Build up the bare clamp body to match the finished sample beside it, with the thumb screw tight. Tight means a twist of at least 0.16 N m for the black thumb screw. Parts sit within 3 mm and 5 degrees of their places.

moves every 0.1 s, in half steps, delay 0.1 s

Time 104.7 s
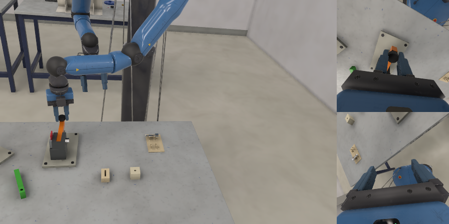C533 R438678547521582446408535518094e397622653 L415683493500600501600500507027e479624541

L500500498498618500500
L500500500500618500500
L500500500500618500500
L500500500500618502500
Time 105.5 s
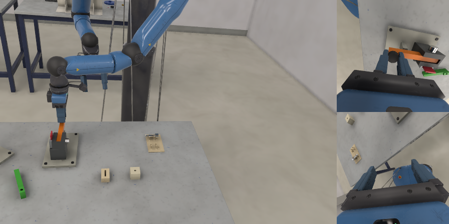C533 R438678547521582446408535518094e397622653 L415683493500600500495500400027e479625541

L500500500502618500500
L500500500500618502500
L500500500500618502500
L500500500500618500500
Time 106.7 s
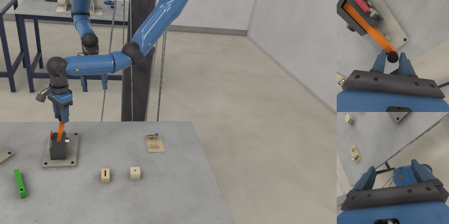C533 R438678547521582446408535518094e397622653 L415684492500600500423500564037e479624541

L500498500500450500500
L500500500500404500500
L500500502500386500500
L500500502500382500500
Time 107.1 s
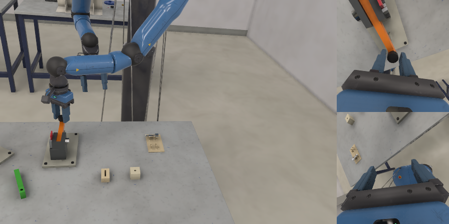C533 R438678547521582446408535518094e397622653 L415684492500600500402500520037e479624541

L500500500502382500500
L500500500502382500500
L502498500500382500500
L502498500500382500500
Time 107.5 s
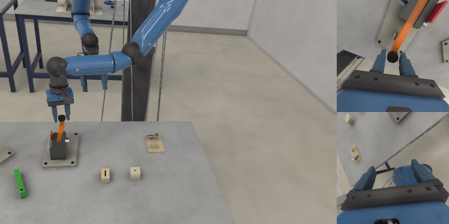C533 R438678547521582446408535519094e397622653 L415683493499600500431500428037e479625541

L500500500500384500500
L500500500500382500500
L500500500502382500500
L500500500502382500500
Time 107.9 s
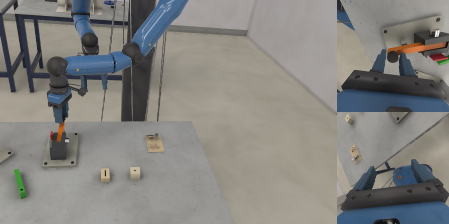C533 R438678547521582446408535518094e397622653 L415683493499600500502500400037e479625541

L500498500500382500500
L500500500500382500500
L500500502502382500500
L500498500502382500500
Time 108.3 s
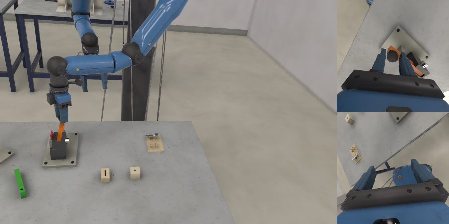C533 R438678547521582446408535519094e397622653 L415684492500600500579500439037e479624541

L500498500500382500500
L500500500500382500500
L500500500500382500500
L500500500500382500500
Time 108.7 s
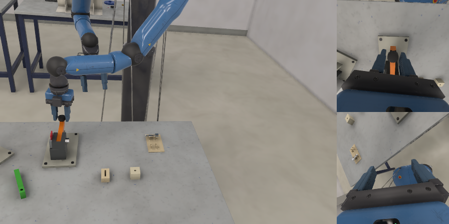C533 R438678547521582446408535519094e397622653 L415683493500600500597500524037e479624541

L500500500500382500500
L500500500500382500500
L500500500500382500500
L500500502500382500500
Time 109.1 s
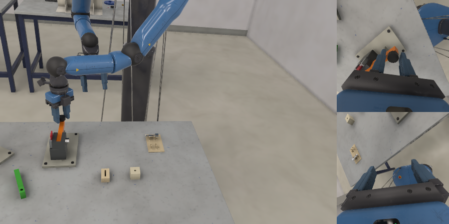C533 R438678547521582446408535519094e397622653 L415684492500600500531500595037e479624541

L500498500500382500500
L500498500500392500500
L500500500500432502500
hold
